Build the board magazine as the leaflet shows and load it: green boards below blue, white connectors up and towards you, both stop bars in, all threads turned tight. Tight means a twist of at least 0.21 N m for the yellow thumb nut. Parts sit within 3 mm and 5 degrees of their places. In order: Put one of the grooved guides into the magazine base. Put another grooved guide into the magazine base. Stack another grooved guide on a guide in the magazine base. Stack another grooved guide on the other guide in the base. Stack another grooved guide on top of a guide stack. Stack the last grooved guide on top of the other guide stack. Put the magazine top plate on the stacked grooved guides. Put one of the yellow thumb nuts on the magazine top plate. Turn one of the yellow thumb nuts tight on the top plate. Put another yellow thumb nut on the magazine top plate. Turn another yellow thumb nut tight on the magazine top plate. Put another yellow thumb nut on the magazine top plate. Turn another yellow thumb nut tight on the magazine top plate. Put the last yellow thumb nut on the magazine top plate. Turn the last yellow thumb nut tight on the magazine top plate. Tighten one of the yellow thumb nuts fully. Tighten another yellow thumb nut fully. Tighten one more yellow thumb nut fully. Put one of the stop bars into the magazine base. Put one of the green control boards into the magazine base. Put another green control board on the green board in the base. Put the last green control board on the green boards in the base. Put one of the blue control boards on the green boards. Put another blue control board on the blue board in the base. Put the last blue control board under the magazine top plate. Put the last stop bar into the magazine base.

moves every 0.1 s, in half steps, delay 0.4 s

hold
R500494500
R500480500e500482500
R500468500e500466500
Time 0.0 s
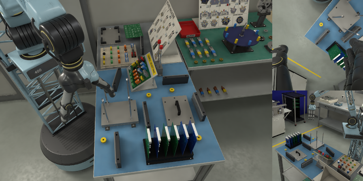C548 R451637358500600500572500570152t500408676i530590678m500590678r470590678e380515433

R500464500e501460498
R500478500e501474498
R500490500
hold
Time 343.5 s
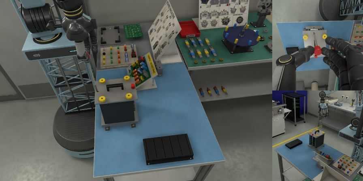C548 R446621406499600509497491600015t500480676i530528678m500518677r470528678e378502479

R499510502
R500508500
R500504500
hold
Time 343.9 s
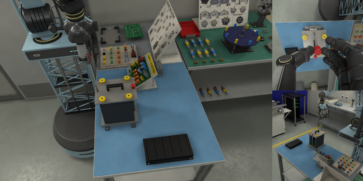C548 R447623406499599510497490599015t500480676i530528678m500518677r470528678e378503477

hold
R500518500
R502538501
R503560500
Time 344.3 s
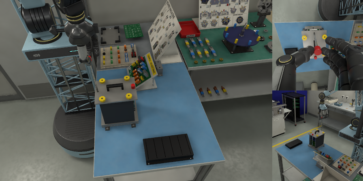C548 R447625406499599510497490599015t500480676i530528678m500518677r470528678e379503476

R501568498499500502500
R499580502
R499588502500500500500
R499590502
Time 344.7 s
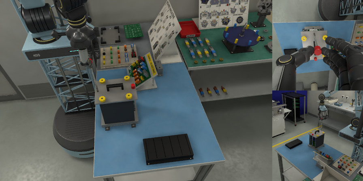C548 R447630407499599510497490599015t500480676i530528678m500518677r470528678e379503474

R498582499
R497568500
R498550499
R498528499
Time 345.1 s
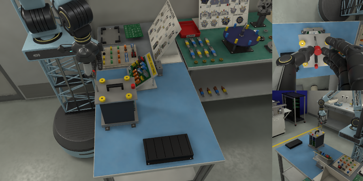C548 R447647407498599510497490599015t500480676i530528678m500518677r470528678e383505464

hold
R499500502
hold
R500502500
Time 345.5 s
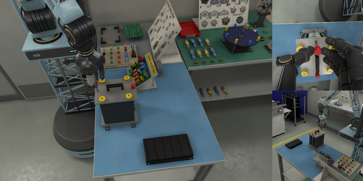C548 R447660406498599510497490599015t500480676i530528678m500518677r470528678e387509454

R500514500
R497528500498500499500e514508488
R497538500
R499534502500500497500
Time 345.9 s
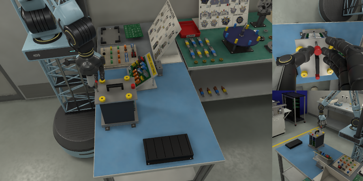C548 R447661406498599510497490599015t500480676i530528678m500518677r470528678e388509454

R497522500
R498508499
hold
hold
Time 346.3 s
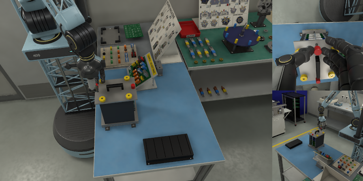C548 R446666407499600510497490599015t500480676i530528678m500518677r470528678e390510451

hold
R500500500
R500504500
R500508500
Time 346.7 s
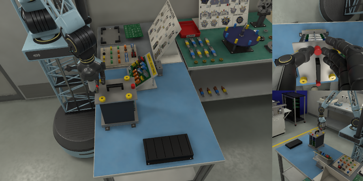C548 R446668406500600510497490599015t500480676i530528678m500518677r470528678e390511449

R500512500
R500510500
R500510500
R500508500
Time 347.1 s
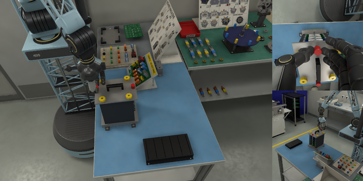C548 R446669406500600510497490599015t500480676i530528678m500518677r470528678e390511449

hold
hold
hold
Rt500490500m500507500
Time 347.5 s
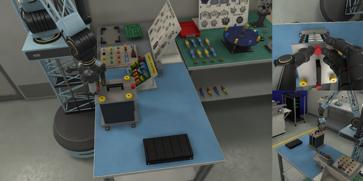C548 R446671406500600510497490599015t500480676i530528678m500518677r470528678e391512447

Rt500488499m500506499
Rt500489498m500506498
Rt500495500m500507500
Rt500502500m500504501
Rt500505501m500502502
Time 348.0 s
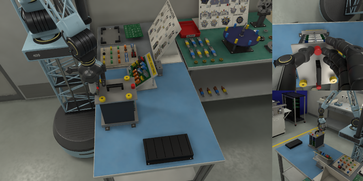C548 R446672406500600510497490599016t500479676i530528678m500519677r470528678e392512447

hold
hold
Rt500502500
hold
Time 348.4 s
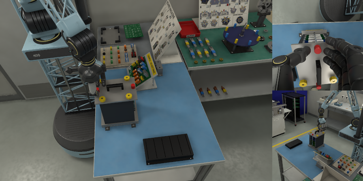C548 R446671406500600510497490599033t500470675i530528678m500527676r470528678e392512447

hold
R500470500t500494500i500501499m500502500r500501499
R497440500t500491500i500505499m500506500r500504499
R490414500t500488500i500508500m500509500r500508500
R481406499t500488500i500510500m500511500r500510500
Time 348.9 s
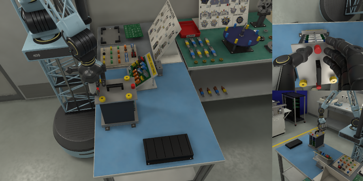C548 R446671406500600510497490599029t500475676i530528678m500527678r470528678e392512447

R478404497t500488500i500511500m500511500r500511500
R473404496t500488500i500512500m500511500r500512500
R472406498t500487500i500512500m500511500r500512500
R471408496t500490500i500509500m500509500r500509500
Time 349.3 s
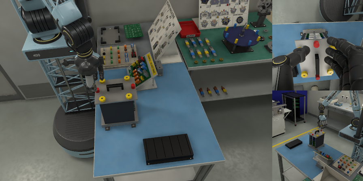C548 R445659406500600509497491600044t500466676i530533678m500533678r470533678e387509455

R475418497
R480434498
R488464499
hold
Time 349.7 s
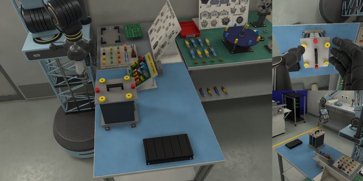C548 R440639406500600509497491600071t500452676i530547678m500547678r470547678e380504470

R498500499
hold
hold
hold
